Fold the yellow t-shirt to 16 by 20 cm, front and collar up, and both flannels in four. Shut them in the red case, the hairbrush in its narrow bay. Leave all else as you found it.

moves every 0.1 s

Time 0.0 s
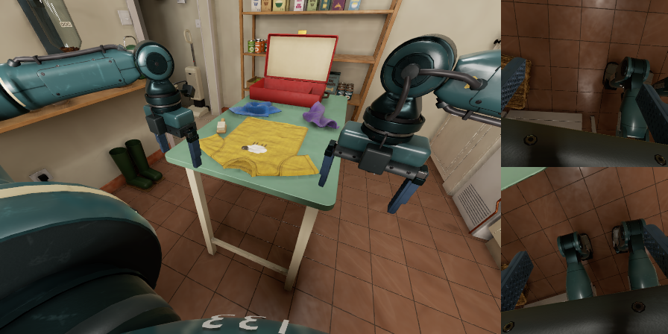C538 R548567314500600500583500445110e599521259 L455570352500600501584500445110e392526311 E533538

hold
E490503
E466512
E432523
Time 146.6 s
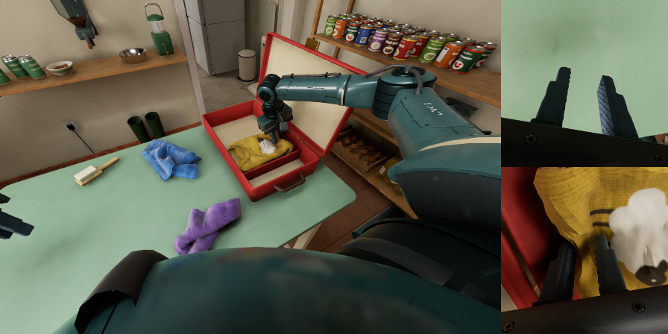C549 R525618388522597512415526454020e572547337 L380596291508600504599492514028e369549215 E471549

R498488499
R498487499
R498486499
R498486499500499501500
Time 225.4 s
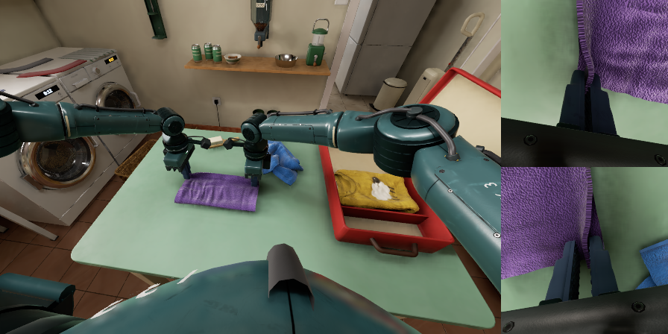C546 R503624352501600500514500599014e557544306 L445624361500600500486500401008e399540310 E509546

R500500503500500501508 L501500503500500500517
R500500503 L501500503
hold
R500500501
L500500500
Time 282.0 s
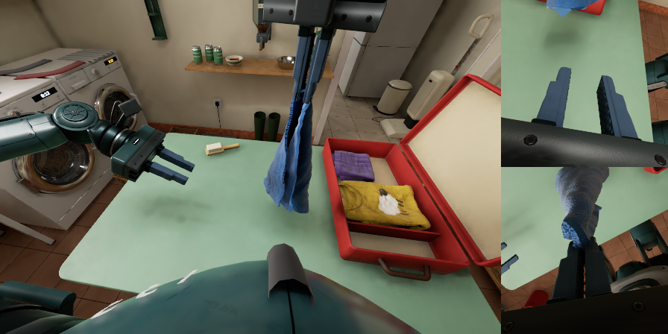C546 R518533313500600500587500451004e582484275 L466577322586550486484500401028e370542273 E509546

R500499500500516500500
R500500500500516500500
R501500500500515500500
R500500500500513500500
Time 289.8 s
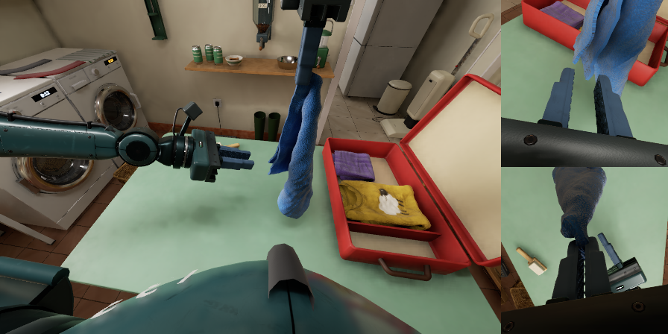C546 R520532327500600500488500401004e573481275 L499576331590537523524500403022e383531295 E509546

hold
hold
hold
hold
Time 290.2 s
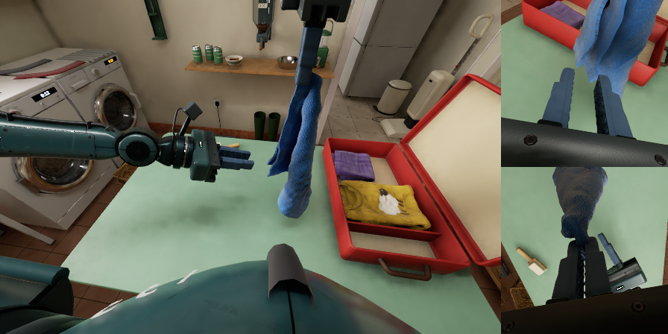C546 R520532327500600500488500401004e573481275 L499576331590537523524500403022e383531295 E509546

hold
hold
hold
hold
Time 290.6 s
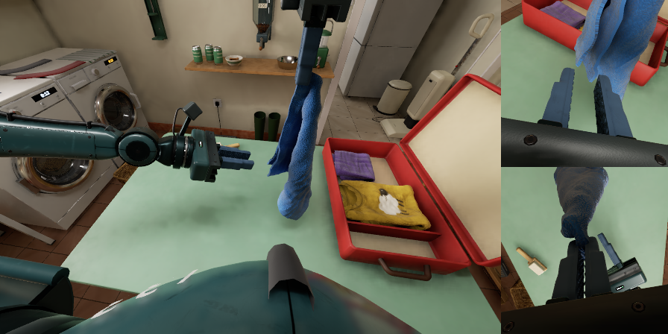C546 R520532327500600500488500401004e573481275 L499576331590537523524500403022e383531295 E509546

hold
hold
hold
hold
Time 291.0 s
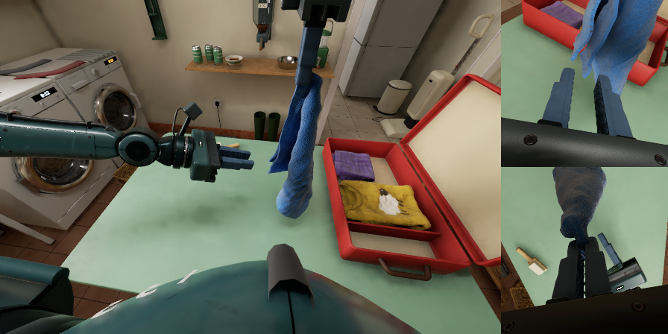C546 R520532327500600500488500401004e574481275 L499576331590537523524500403022e383531295 E509546

hold
hold
hold
hold
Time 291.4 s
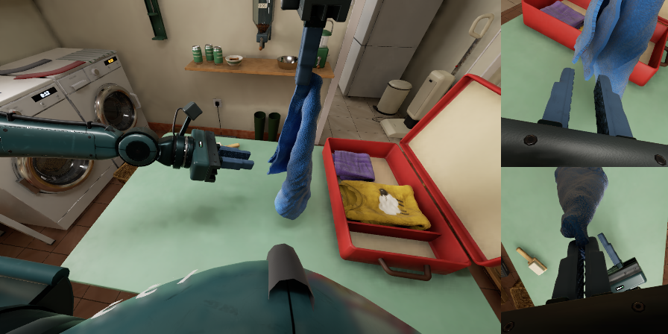C546 R520532327500600500488500401004e574481275 L499576331590537523524500403022e383531295 E509546

hold
hold
hold
hold
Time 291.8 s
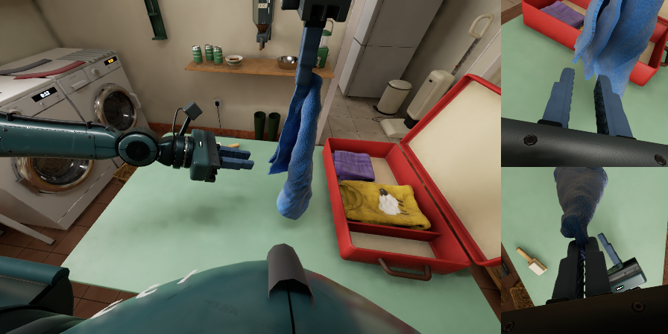C546 R520532327500600500488500401004e573481275 L499576331590537523524500403022e383531295 E509546

hold
hold
hold
hold
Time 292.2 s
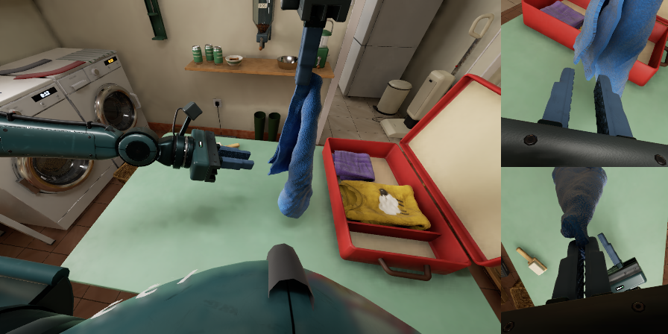C546 R520532327500600500488500401004e573481275 L499576331590537523524500403022e383531295 E509546

hold
hold
hold
hold
hold
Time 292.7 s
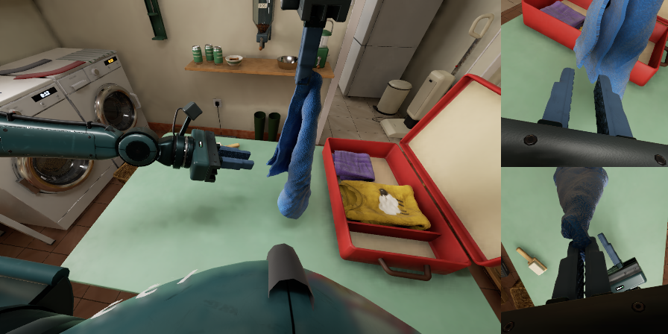C546 R520532327500600500488500401004e573481275 L499576331590537523524500403022e383531295 E509546

L502501502
L505502504
L507503506
L508503506500500500497
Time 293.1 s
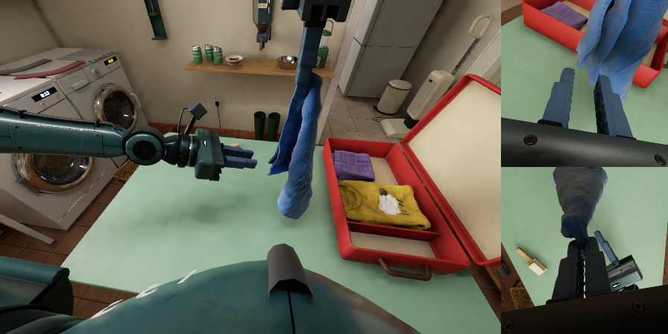C546 R520532327500600500488500401004e573481275 L501576333590537523524500403022e385531297 E509546

L509504506
L511505507
L513506508
L514506507
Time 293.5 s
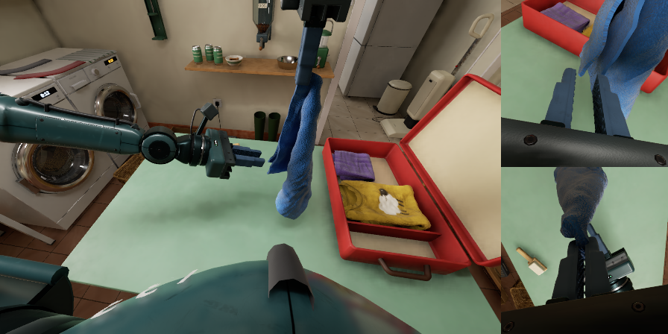C546 R520532327500600500488500401004e573481275 L507579336590537522524500403019e391528302 E509546

L514507505
L514506504
L512505504
L510504503501500501500
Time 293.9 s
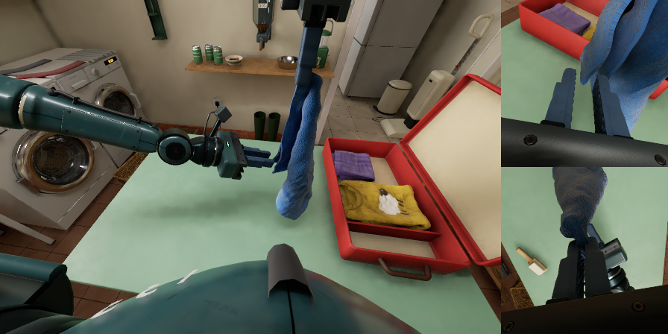C546 R520532327500600500488500401004e573481275 L512581337590537522524500403019e399524308 E509546

L508504502
L507502501500500500500
L504502500
hold
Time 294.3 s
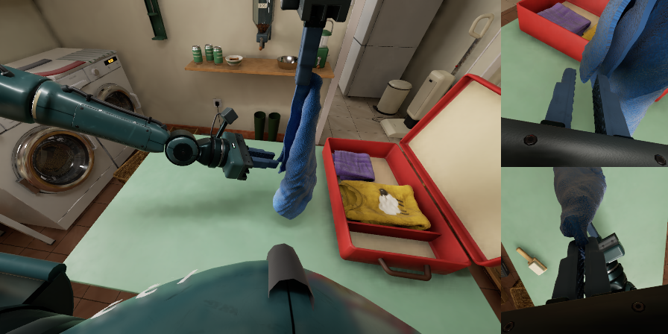C546 R520532327500600500488500401004e573481275 L515582338590537522524500403019e404522310 E509546

hold
hold
hold
hold
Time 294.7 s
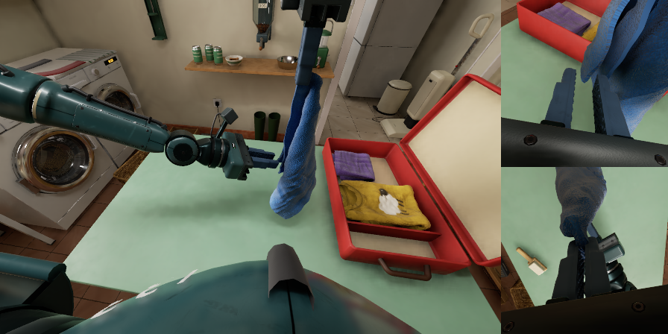C546 R520532327500600500488500401004e573481275 L515582338590537522524500403019e404522310 E509546

hold
hold
hold
L500500500500500500494
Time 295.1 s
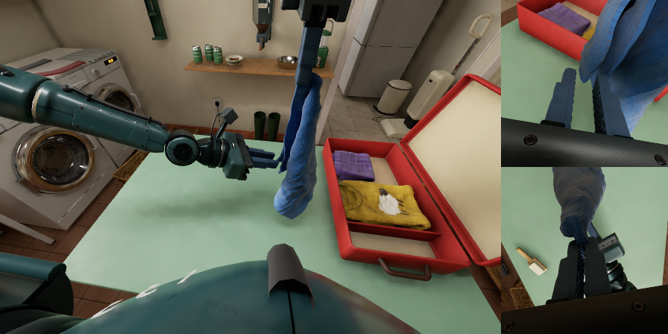C546 R520532327500600500488500401004e574481275 L515582338590537522524500403019e404522310 E509546

hold
hold
hold
L500500500500500500496
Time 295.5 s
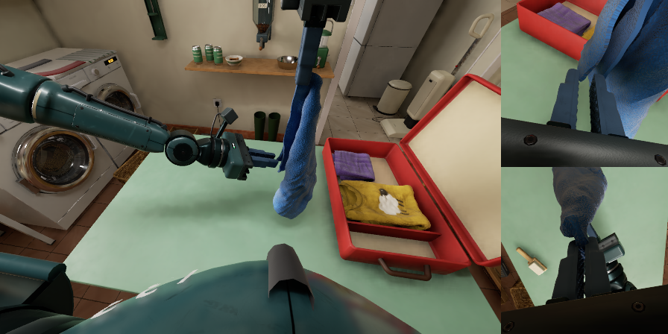C546 R520532327500600500488500401004e574481275 L515582338590537522524500403008e404522310 E509546

hold
L500500500500500500493
hold
hold
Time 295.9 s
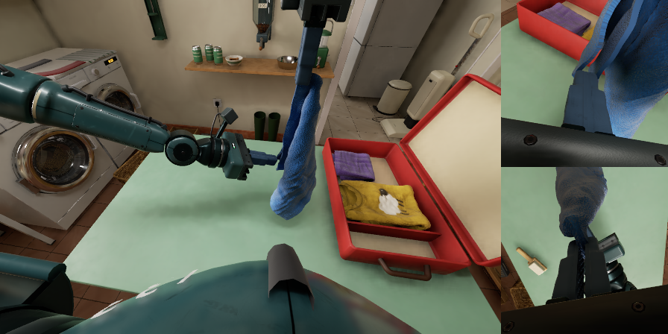C546 R520532327500600500488500401004e574481275 L515582338590537522524500403000e404522310 E509546

hold
hold
hold
hold
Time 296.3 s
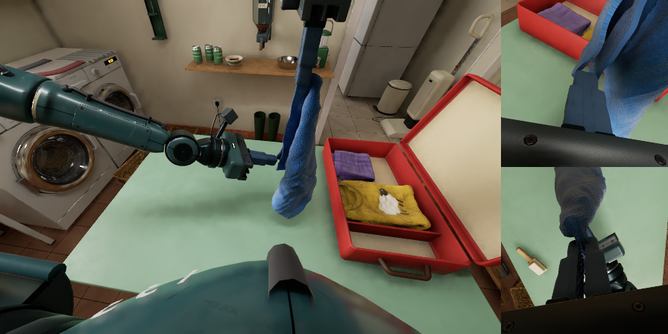C546 R520532327500600500488500401004e573481275 L515582338590537522524500403000e404522310 E509546

hold
hold
hold
L498499499
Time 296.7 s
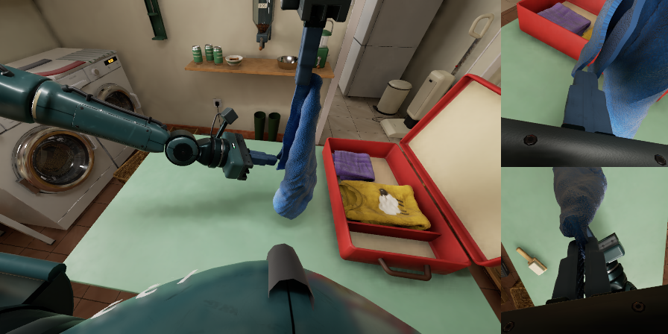C546 R520532327500600500488500401004e573481275 L515582338590537522524500403000e404522310 E509546

L496499499
L495498499
L495497498500500500510
L494497498500500500507
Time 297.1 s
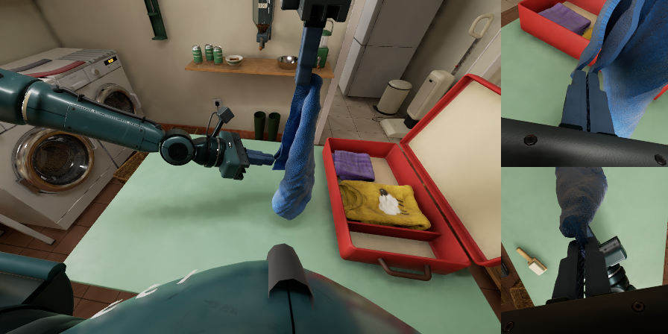C546 R520532327500600500488500401004e574481275 L513581337590537523524500403000e401522309 E509546

L492497498500500500510
L490497498
L490497497500500500508
L491497497
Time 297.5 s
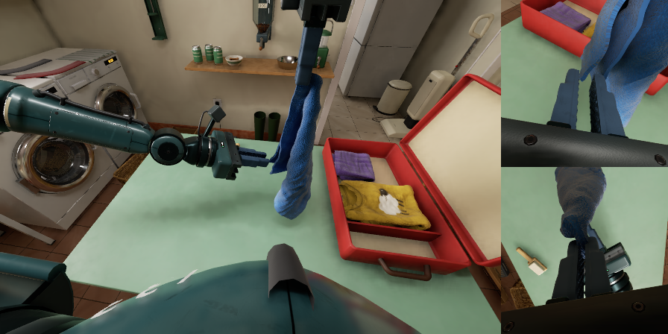C546 R520532327500600500488500401004e574481275 L509580336590538523524500403017e396524306 E509546

L492497498500500500510
L492499498
L493499498500500500503
L495499498
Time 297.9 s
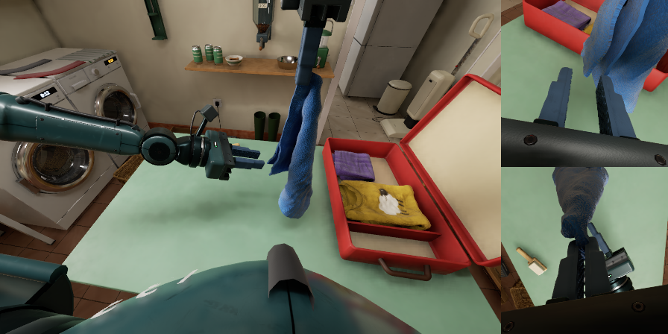C546 R520532327500600500488500401004e574481275 L506579335590538523525500403025e391527302 E509546

L497499498
L498500499
L499500500
hold
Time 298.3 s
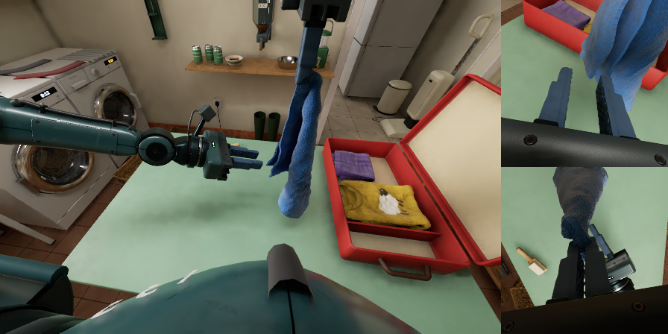C546 R520532327500600500488500401004e574481275 L505579335590538523525500403025e390528301 E509546

hold
hold
hold
hold
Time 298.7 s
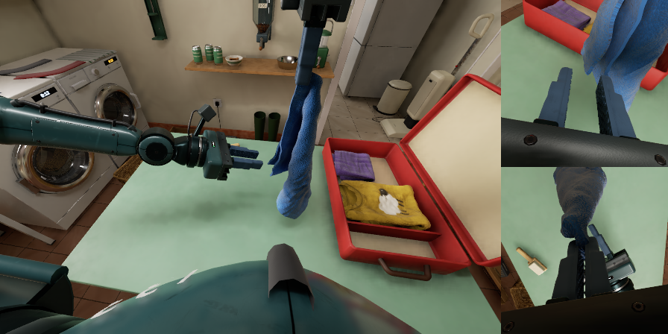C546 R520532327500600500488500401004e573481275 L505579335590538523525500403025e390528301 E509546

hold
hold
hold
hold
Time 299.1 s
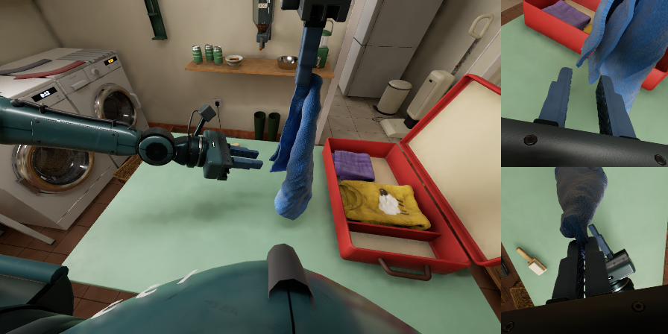C546 R520532327500600500488500401004e573481275 L505579335590538523525500403025e390528301 E509546

hold
hold
hold
hold
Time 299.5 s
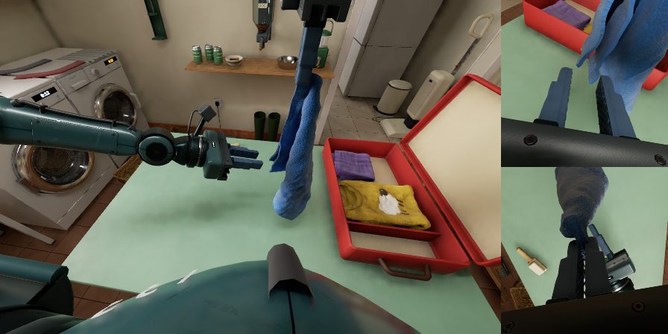C546 R520532327500600500488500401004e573481275 L505579335590538523525500403025e390528301 E509546

hold
hold
hold
hold
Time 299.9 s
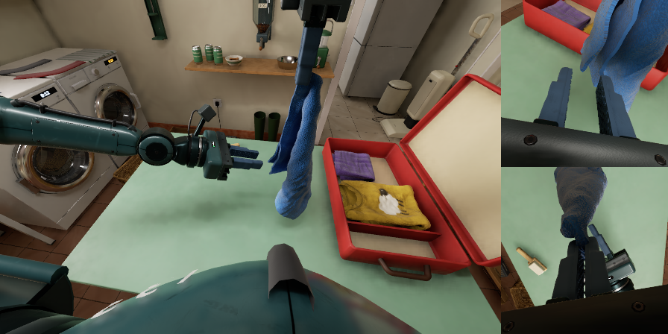C546 R520532327500600500488500401004e573481275 L505579335590538523525500403025e390528301 E509546

hold
hold
hold
hold
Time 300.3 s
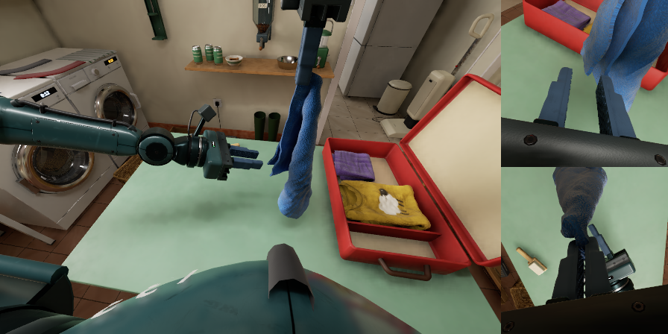C546 R520532327500600500488500401004e573481275 L505579335590538523525500403025e390528301 E509546

hold
hold
hold
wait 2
L501501500
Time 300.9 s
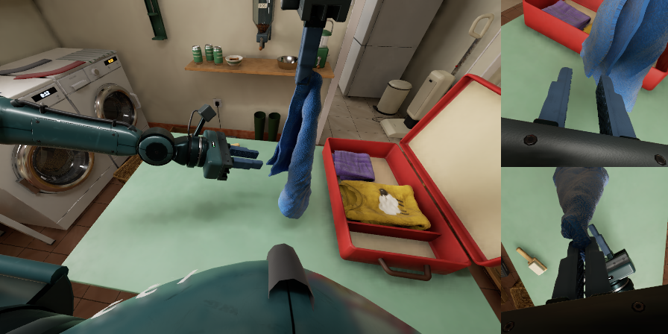C546 R520532327500600500488500401004e573481275 L505579335590538523525500403025e390528301 E509546

L502502500
L502503500
L502504500
L503504501
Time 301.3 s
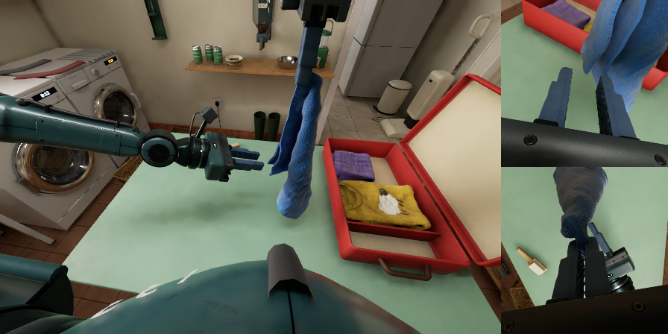C546 R520532327500600500488500401004e573481275 L505580335590538523525500403025e391527303 E509546

L505504501
L506505501
L506504502
L507504502
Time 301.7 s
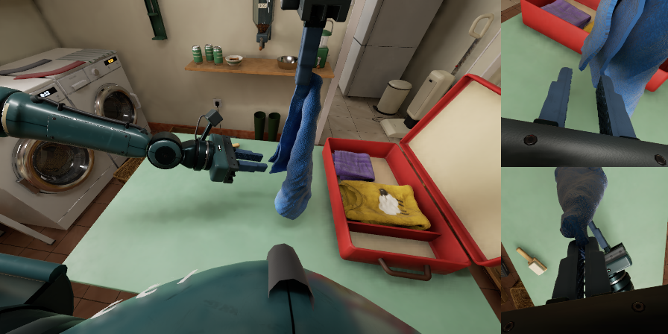C546 R520532327500600500488500401004e573481275 L508582335590538523524500403025e395525305 E509546

L507503502
L507502502
L506502502
L506502502
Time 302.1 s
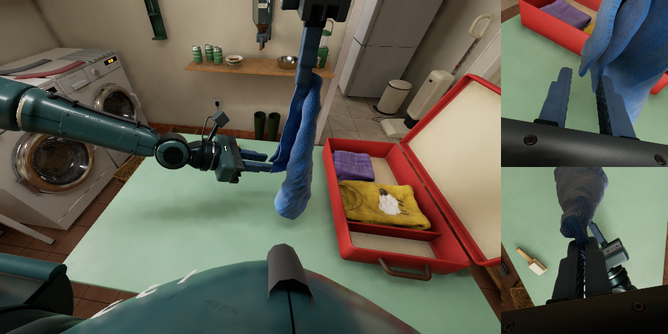C546 R520532327500600500488500401004e573481275 L511583336590538523524500403025e399524308 E509546

L505501501
L504500501
L503500501
hold
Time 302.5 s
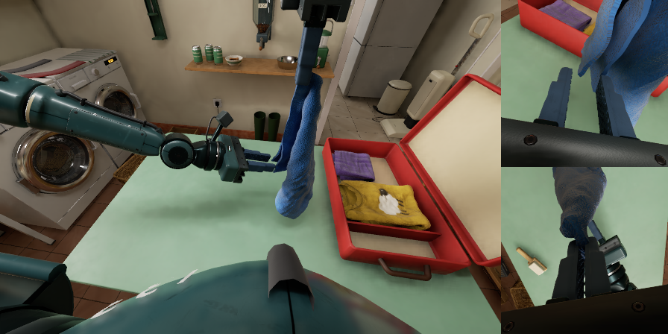C546 R520532327500600500488500401004e573481275 L513583337590538523525500403025e402523309 E509546

hold
hold
hold
hold
